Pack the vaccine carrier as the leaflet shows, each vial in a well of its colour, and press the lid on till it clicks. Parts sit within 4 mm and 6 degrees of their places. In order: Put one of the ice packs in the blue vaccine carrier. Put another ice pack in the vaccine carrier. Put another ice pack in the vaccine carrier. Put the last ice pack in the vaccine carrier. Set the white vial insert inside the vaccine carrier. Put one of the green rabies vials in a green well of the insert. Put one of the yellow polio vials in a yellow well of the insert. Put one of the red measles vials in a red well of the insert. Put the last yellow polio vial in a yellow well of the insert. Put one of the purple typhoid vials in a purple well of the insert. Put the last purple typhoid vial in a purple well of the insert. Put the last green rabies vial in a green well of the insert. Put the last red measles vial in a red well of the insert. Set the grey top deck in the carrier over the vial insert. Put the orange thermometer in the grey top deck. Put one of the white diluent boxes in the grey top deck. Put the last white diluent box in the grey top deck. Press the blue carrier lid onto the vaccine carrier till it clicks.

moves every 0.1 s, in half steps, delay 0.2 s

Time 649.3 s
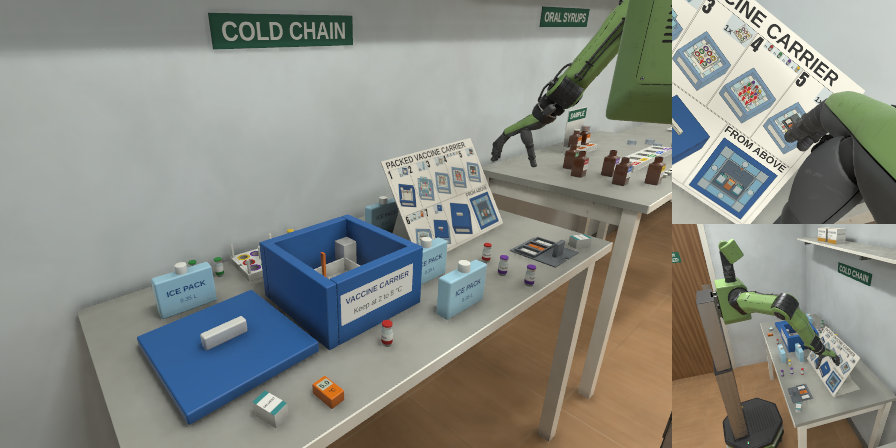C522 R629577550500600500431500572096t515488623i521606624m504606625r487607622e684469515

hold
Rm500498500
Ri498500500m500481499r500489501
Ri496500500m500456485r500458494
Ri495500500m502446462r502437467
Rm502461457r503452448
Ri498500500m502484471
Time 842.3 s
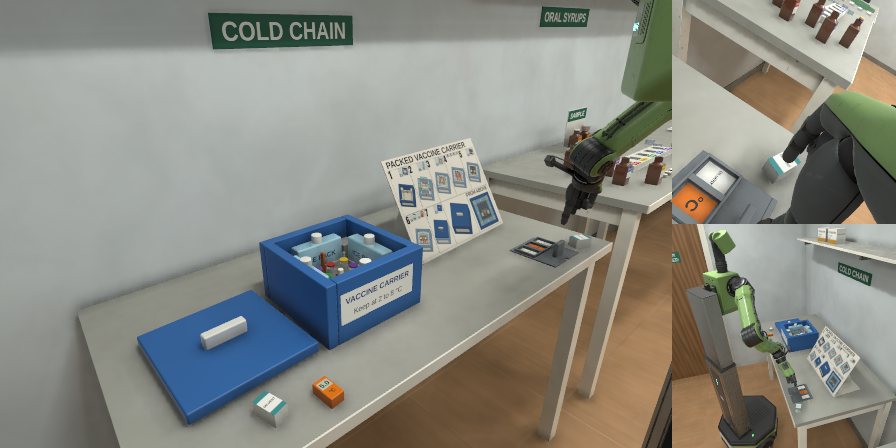C522 R651608505492599514571496570038t515510624i515583625m506544574r490540566e689517467

R494556501496514502500i500495500
R497536499496506502500t500505500i500495500
R502516499t500504500i500495500
R502504499t500503500i500495500
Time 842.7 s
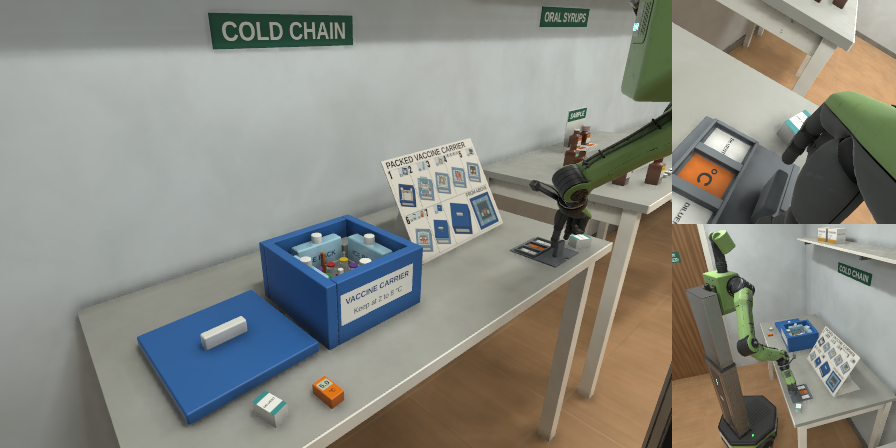C522 R649622505492599511579499561033t515514624i515580625m506544574r490540566e684528460

Rt500503500i500495500
Rt500504500i500495500
Rt500504500i500495500
Rt500504500i500495500
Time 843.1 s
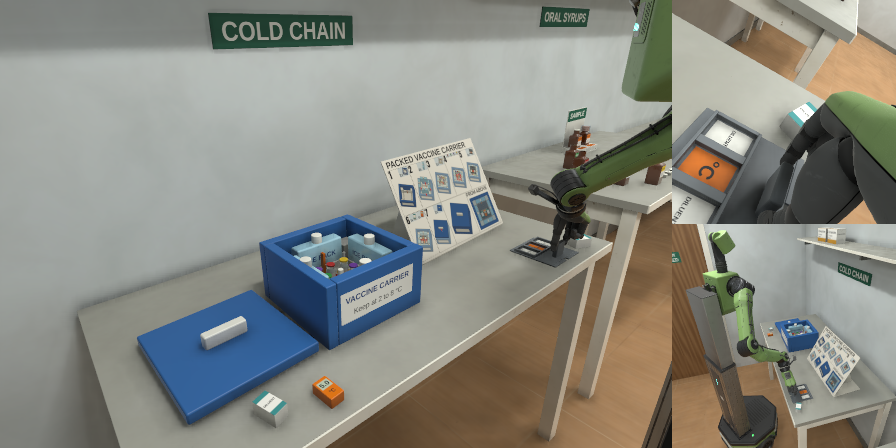C522 R649625505492599510579500561025t515518624i515574626m506544574r490540566e683530459

R500500500t500505500i500494499
Rt501516497i502484496m500500497r500500497
Rt502526493i503474492
Rt502528492i503473491m500500497r500500497
Rt502529491i504471490m500500497r500500497
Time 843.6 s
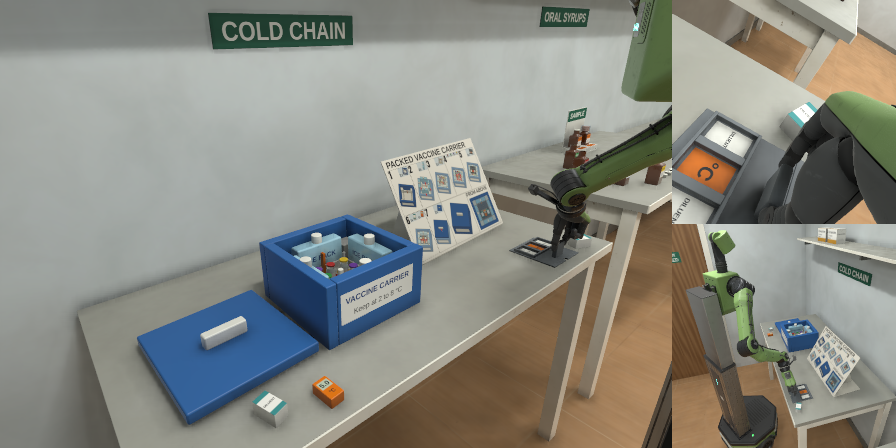C522 R649625505492599510579500561021t515521624i515570625m506544573r490540564e683530459

Rm500500497r500500497
Rm500500497r500500497
R503500501m500500497r500501497
hold
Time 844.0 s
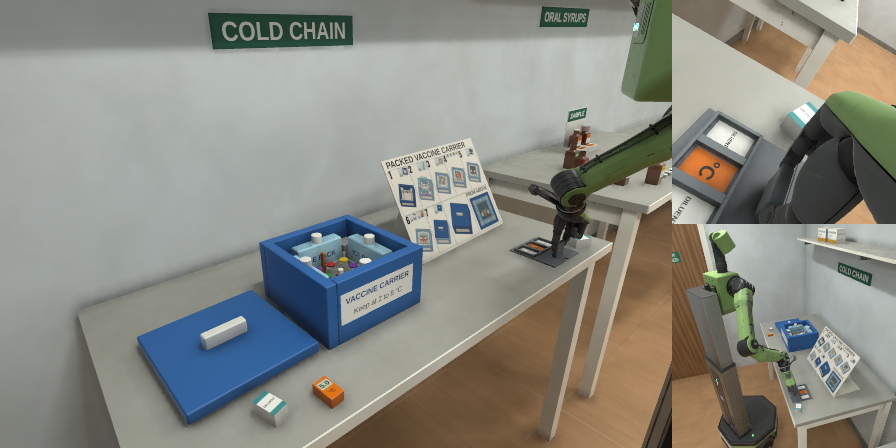C522 R649625505492599510579500561020t515522624i514570625m506544568r490540560e683530459

Rm500500497r500501498
hold
Rm500501497r500501498
R500492500
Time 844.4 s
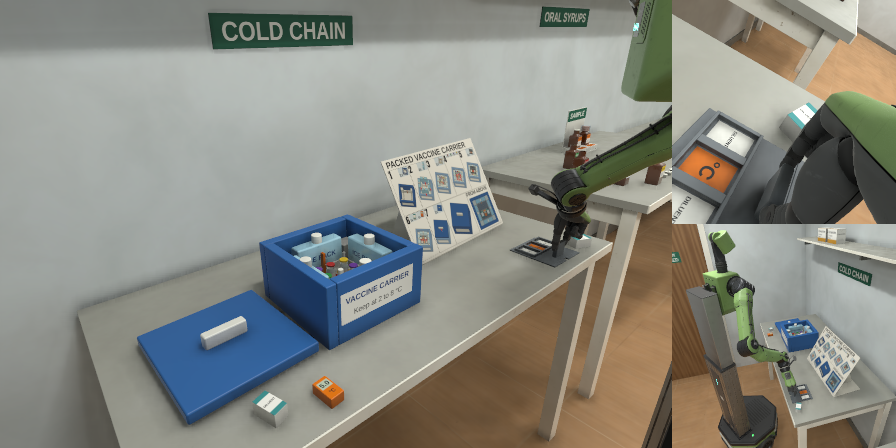C522 R649625505492599510579500561020t515522624i514570625m506544565r490541557e683530460

R499480498503498501500
R489470509504492505500
R472466526505480511500
R455466542501462513500
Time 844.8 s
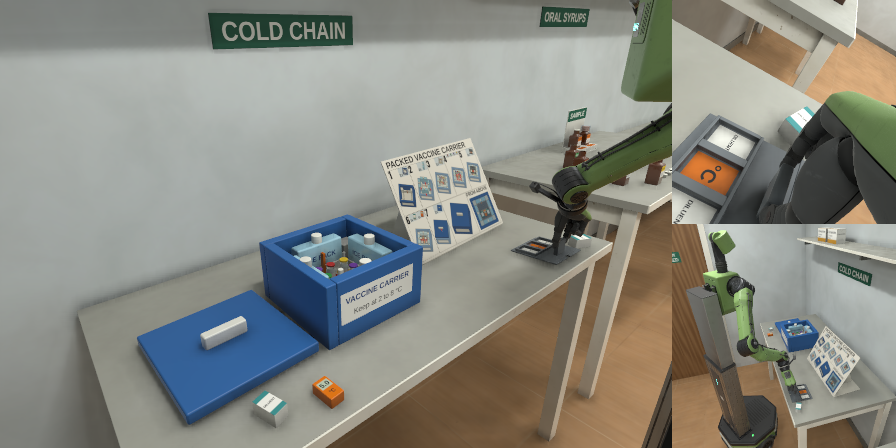C522 R649621506490599512578500563021t515522624i514570625m506545563r490542556e685527461

R447470552498444510500
R446476551495432504500
R451482542494426501500
R457484532494428501500
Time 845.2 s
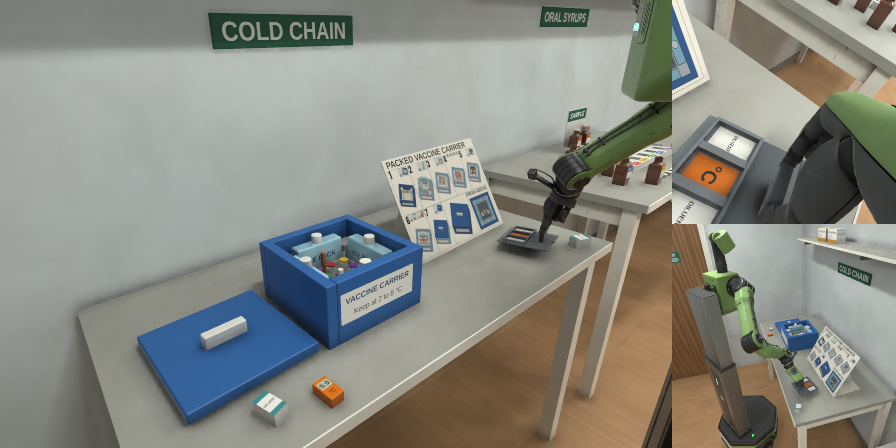C522 R638615515481598505550505586021t515522624i514570625m506545563r490542556e686517472

R463486525496432500500
R463486521497434499500
R465488520497436499500
R462486523499438503500
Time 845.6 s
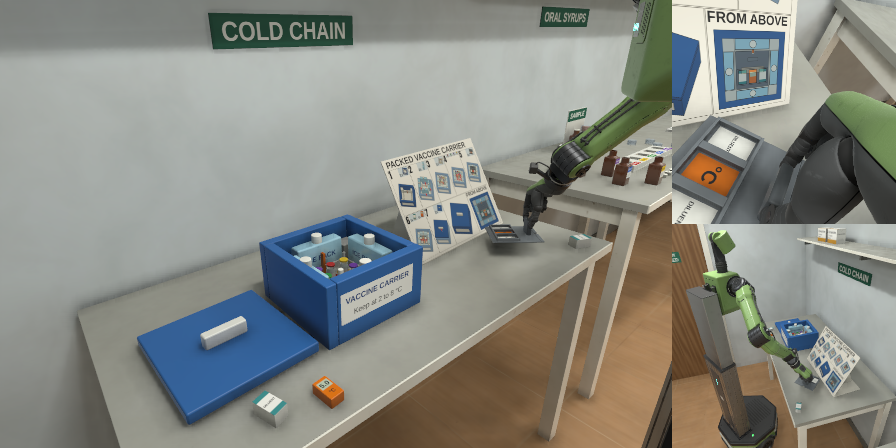C522 R630612520483598492502509600021t515522624i514570625m506545563r490542556e684508481

R462482528502438504500
R463476530502438505500
R464470532503436507500
R466460533504432509500
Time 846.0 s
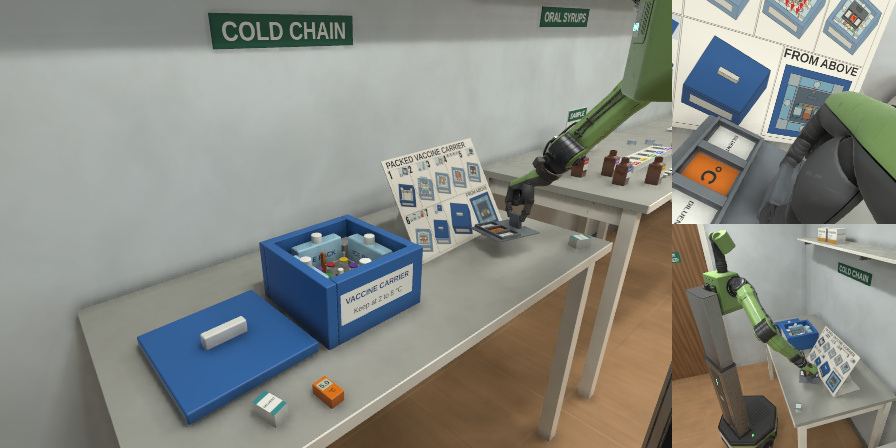C522 R624609525486598486463508593021t515522624i514570625m506545563r490542556e681504486

R467448534504428509500
R472432535503424507500t501529491r500501500
R473416538502418505500
R473398538500414504500
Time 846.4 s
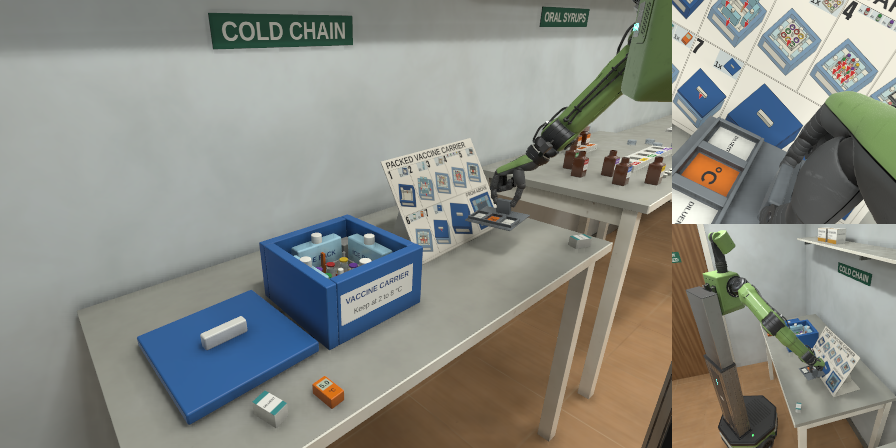C522 R617598533489598482418502558021t515522624i514570625m506545563r490542556e672493497

R474386536499414503500
R476382530495424502500
R480384520486440504500
R486402508482462504500
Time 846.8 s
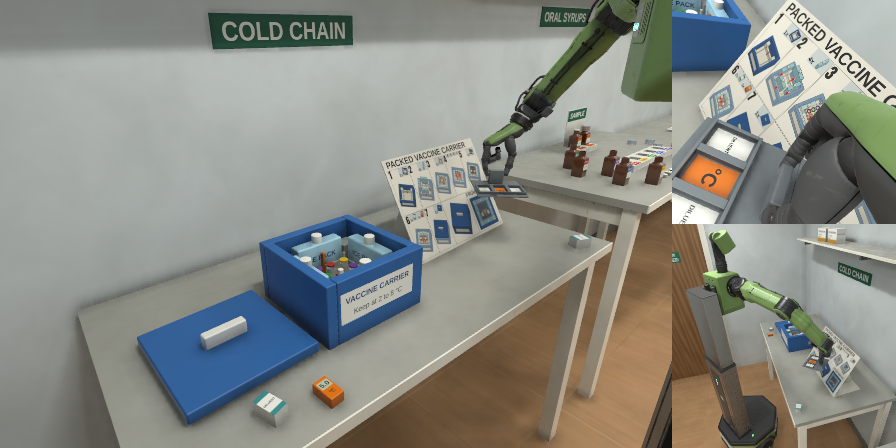C522 R612576541499598478400500501021t513522624i514570625m506545563r490543556e655479507

R496430500483482501500
R501460497487496499500
hold
hold
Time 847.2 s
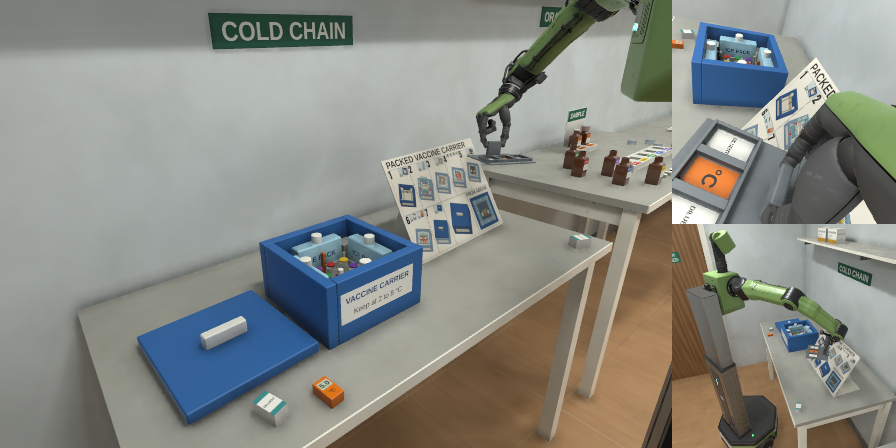C522 R610560542503595468401498484021t513522624i514570625m506545563r490543556e648474509

hold
hold
hold
R498500496498500501500
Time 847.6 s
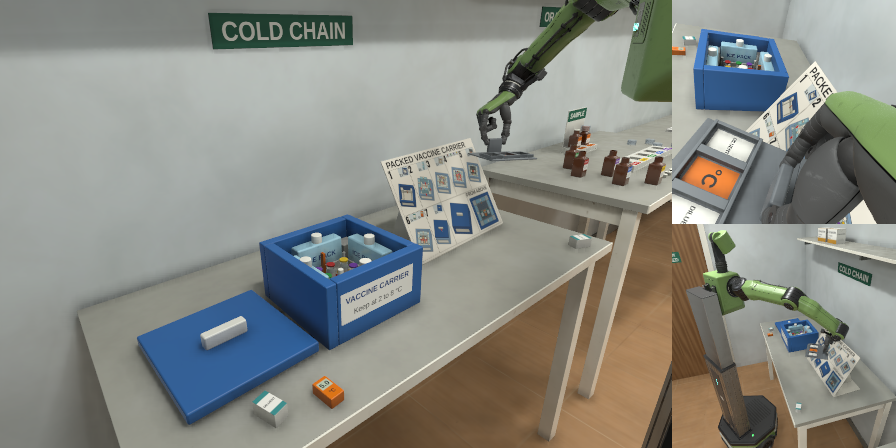C522 R610560542503594467401497484021t513522624i514570625m506545563r490543556e648474509

hold
hold
hold
B500500502
Rt504529491 B500500509
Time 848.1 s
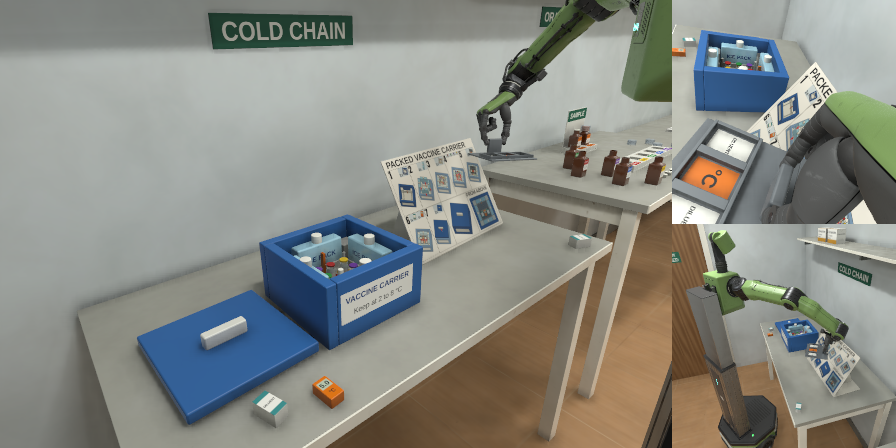C522 R610560541502594467401497484021t513522624i514570625m506545563r490543556e648474509

B500500520
B500500532
B500500542
R495498498 B500500551
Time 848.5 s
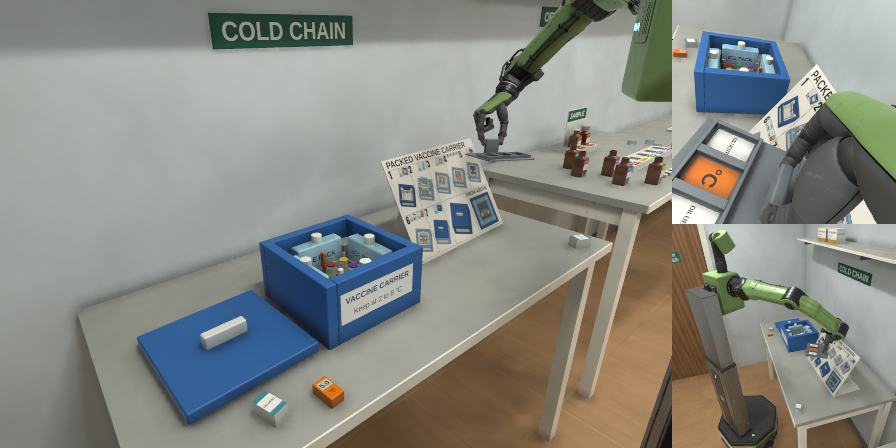C522 R605560541503594467402497481021t514522624i514570625m506545563r490543556e642474510

B500500560
B500500567
R497500499 B500500573
B500500578
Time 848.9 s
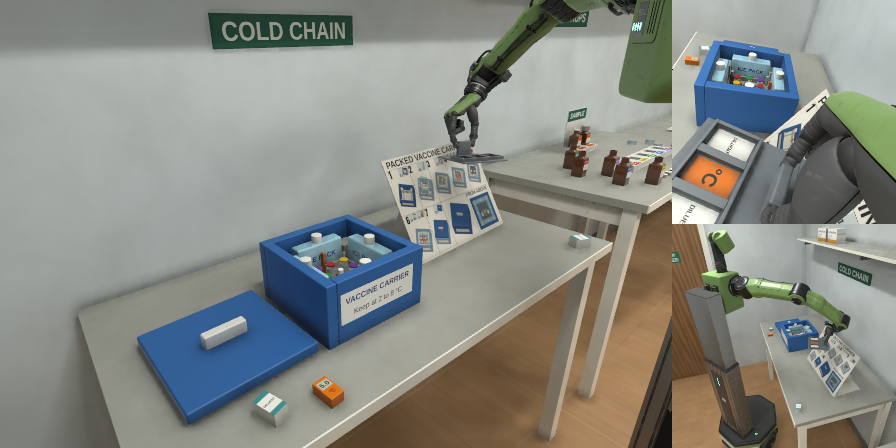C522 R580560535509594468406497466021t514522624i514570625m506545563r490543556e620474511

B500500581
R499498498 B500500583
R499498498500498500500 B500500583
B500500582
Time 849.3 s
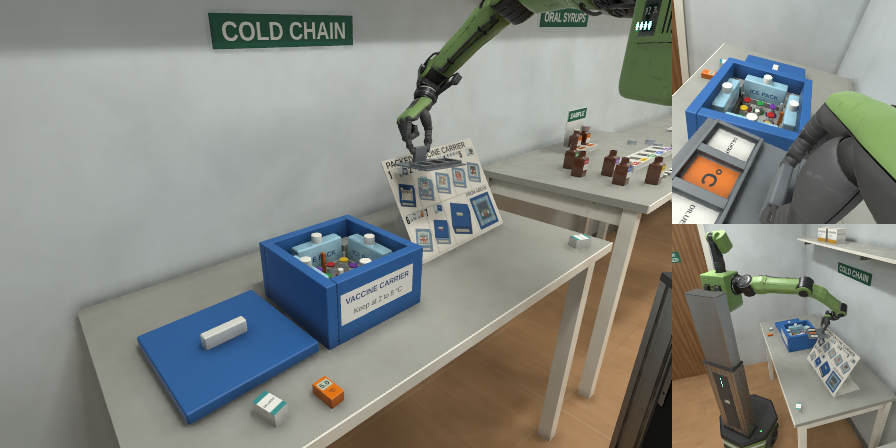C522 R546560521516594471416497446021t514522624i514570625m506545563r490543556e590474506

R502500499500500500500 B500500580
R502500499 B500500576
B500500570
B500500563
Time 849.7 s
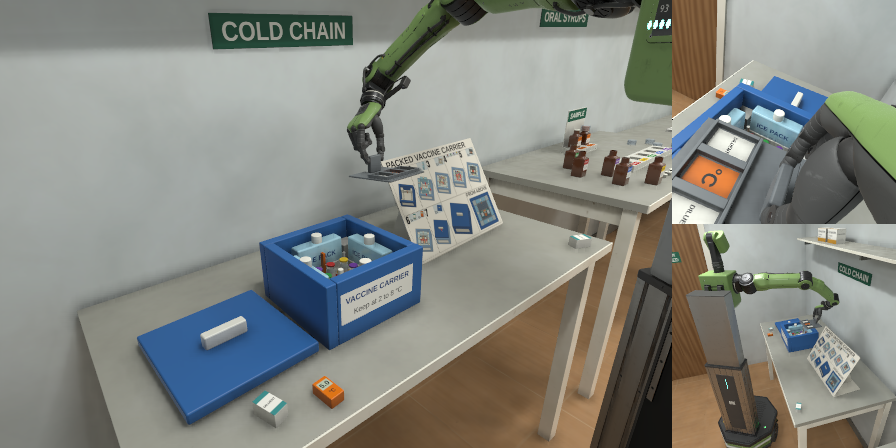C522 R515560498522594475432497427021t514522624i514570625m506545563r490543556e562474494

B500500556
R503498501 B500500547
B500500537
B500500526
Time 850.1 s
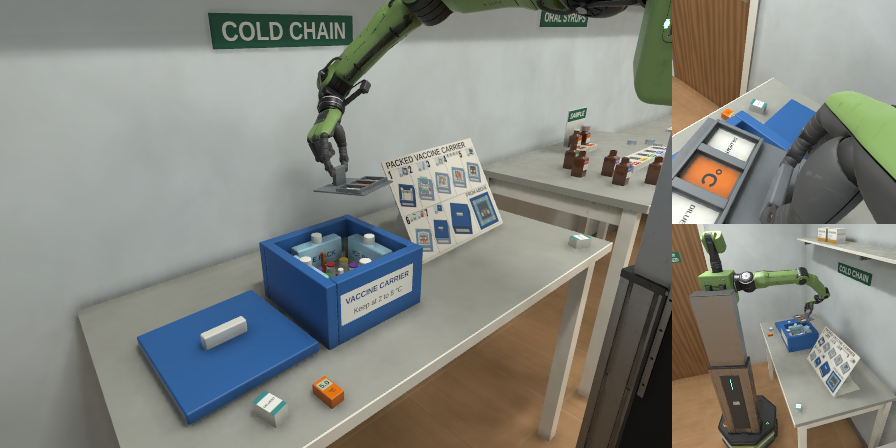C522 R496560476527594480446497416021t514522624i514570625m506545563r490543556e544474482

R502500504 B500500516
R502500505
hold
hold
